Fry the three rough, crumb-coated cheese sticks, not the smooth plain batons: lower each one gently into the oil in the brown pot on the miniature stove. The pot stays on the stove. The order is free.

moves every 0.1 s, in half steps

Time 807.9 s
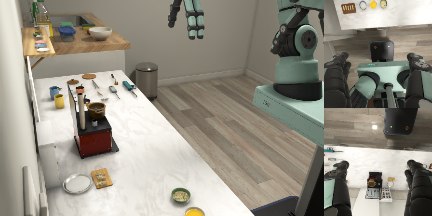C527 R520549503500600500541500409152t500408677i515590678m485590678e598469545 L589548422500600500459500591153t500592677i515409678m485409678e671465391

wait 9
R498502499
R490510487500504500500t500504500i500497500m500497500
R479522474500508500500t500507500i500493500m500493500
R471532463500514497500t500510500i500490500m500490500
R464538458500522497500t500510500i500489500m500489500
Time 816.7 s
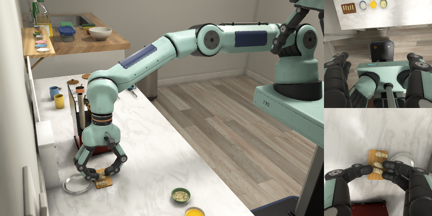C527 R458650427495598483411488455021t500476658i515519660m485521660e535555480 L589548422500600500459500591153t500592677i515409678m485409678e671465391

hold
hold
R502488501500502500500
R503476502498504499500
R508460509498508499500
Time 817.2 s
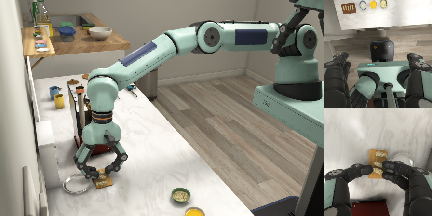C527 R458648427495598483411488456021t500476658i515519660m485521660e535552481 L589548422500600500459500591153t500592677i515409678m485409678e671465391

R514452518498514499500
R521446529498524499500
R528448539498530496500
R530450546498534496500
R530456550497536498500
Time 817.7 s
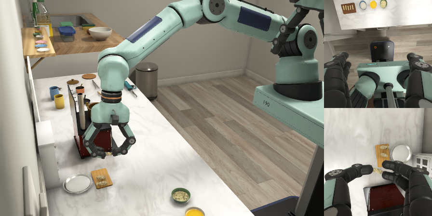C527 R464634435493598482403489479021t500477658i515519660m485520660e538527489 L589548422500600500459500591153t500592677i515409678m485409678e671465391

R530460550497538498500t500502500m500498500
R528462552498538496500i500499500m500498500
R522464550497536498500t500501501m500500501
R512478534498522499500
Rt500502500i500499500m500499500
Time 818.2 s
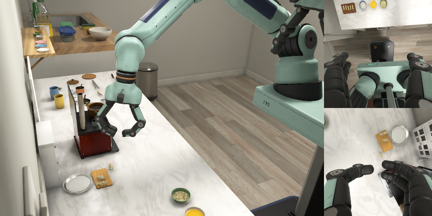C527 R470625448488598482401489510018t500478658i515518660m485519660e545510497 L589548422500600500459500591153t500592677i515409678m485409678e671465391

R500500500t500502500i500500501m500499500
Ri500499500
Ri500501500
R500500497500498500500t500497500i500503500m500503500
R496504492500494500500t500494500i500507500m500507500
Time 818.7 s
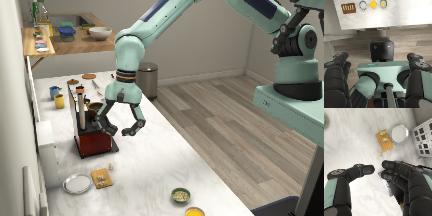C527 R470625448488598482401490509016t500480658i515518660m485518660e544510497 L589548422500600500459500591153t500592677i515409678m485409678e671465391

R491510483502488501500t500492500i500508500m500508500
R485520473502480501500
R479530464503474500500
R474536458504468501500
R471536453503466502500
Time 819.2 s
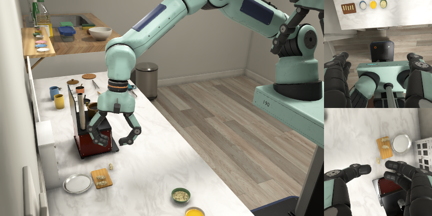C527 R466631440492598482401490489032t500472658i515526660m485526660e540522492 L589548422500600500459500591153t500592677i515409678m485409678e671465391

R472530451502464504500
R475528453502464504500
R476528459503470502500
R480530467502476501500
R487532477500482503500
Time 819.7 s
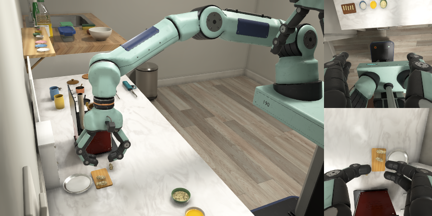C527 R460638429495598483408489462032t500472658i515526660m485526660e536544483 L589548422500600500459500591153t500592677i515409678m485409678e671465391

R491530488500490503500
R496516495499496502500
hold
hold
hold
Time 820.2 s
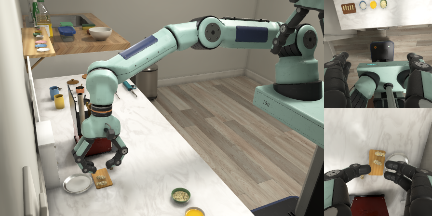C527 R458643427495598482411488456032t500472658i515526660m485526660e535549481 L589548422500600500459500591153t500592677i515409678m485409678e671465391

R503500487502496501500
R508502473500492503500
R511502463499490504500
R511502463498490503500
R510502467499492502500
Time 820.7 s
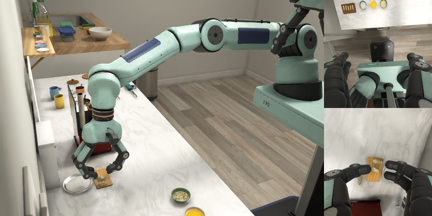C527 R460643420494598482415486450032t500472658i515526660m485526660e537551477 L589548422500600500459500591153t500592677i515409678m485409678e671465391

R507502475500494503500
R503500487
R501500496500498500500
R500500500
hold
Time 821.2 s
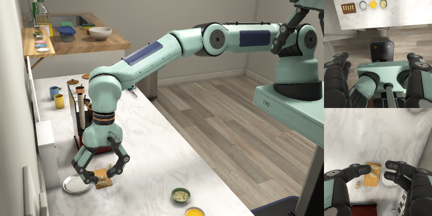C527 R461643416494598482417485447032t500472658i515526660m485526660e538553475 L589548422500600500459500591153t500592677i515409678m485409678e671465391

hold
R500502500497500498500
R499506502492500497500
R500514503491502496500
R500518503491502496500
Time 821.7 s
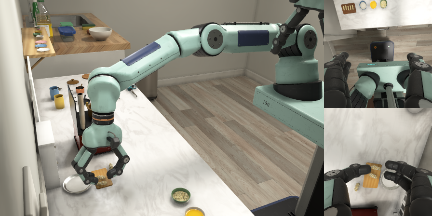C527 R461645417496597478416485448032t500472658i515526660m485526660e537554477 L589548422500600500459500591153t500592677i515409678m485409678e671465391

R500522500495500496500
R499518502
R500510500498500499500
hold
hold
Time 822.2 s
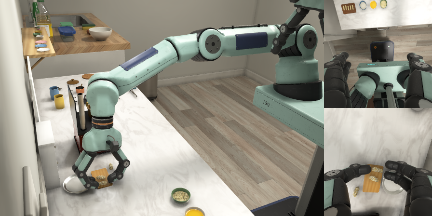C527 R461648417498597475415485449032t500472658i515526660m485526660e536558478 L589548422500600500459500591153t500592677i515409678m485409678e671465391

hold
hold
R500500500
R500502500
R500504500
R500506500
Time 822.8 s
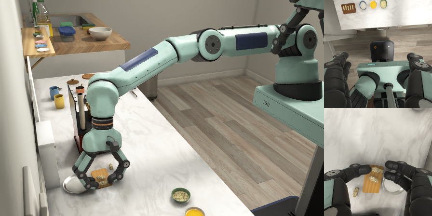C527 R461649417498597475416485449032t500472658i515526660m485526660e536558478 L589548422500600500459500591153t500592677i515409678m485409678e671465391

hold
R500504500
R500500500
Rt500500501
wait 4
Rt500504500i500496500m500497500
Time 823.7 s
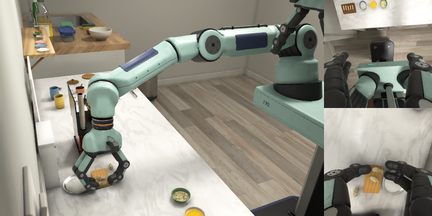C527 R461649417498597475416485449032t500472659i515526660m485526660e536558478 L589548422500600500459500591153t500592677i515409678m485409678e671465391

Rt500505500i500495500m500495500
Ri500495500
R498500499t500503500i500495500m500495500
Rt500498500i500499500m500499500
Rt500499499i500500499m500498499
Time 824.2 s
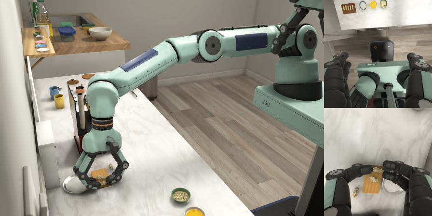C527 R461649416498597475416485449023t500476659i515520660m485522661e536559478 L589548422500600500459500591153t500592677i515409678m485409678e671465391

Rt500500499m500499499
Rt500502499i500499499m500498499
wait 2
R502490501
R502478504500502500500
R505464514500508500500
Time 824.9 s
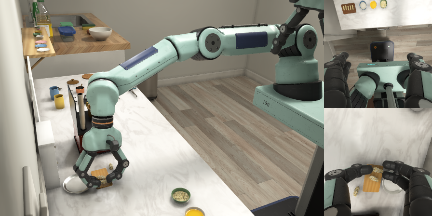C527 R461647417498597475415485449023t500476658i515520659m485522660e536556478 L589548422500600500459500591153t500592677i515409678m485409678e671465391

R510458523500516500500
R513452535498522499500
R519454545500528497500
R520458553500534497500
R522460554500536497500
